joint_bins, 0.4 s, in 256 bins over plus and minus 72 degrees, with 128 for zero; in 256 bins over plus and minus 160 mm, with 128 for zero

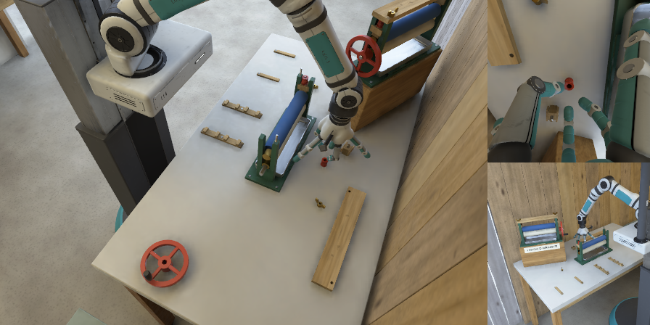R joints -17 53 93 1 35 -104, 601 171 78, -1 0 -100, -52 85 1, 35, tips 0 -26 146, 113 -36 129, 15 21 146, -15 21 146, -113 -36 129. Torso joints 790. Base. Camera 665 -555 928, -27 53 -80, 89 46 0

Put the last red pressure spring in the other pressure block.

128 129 129 128 126 117 58 128 128 128 128 128 128 128 128 128 128 128 128 128 128 128 128 128 128 128
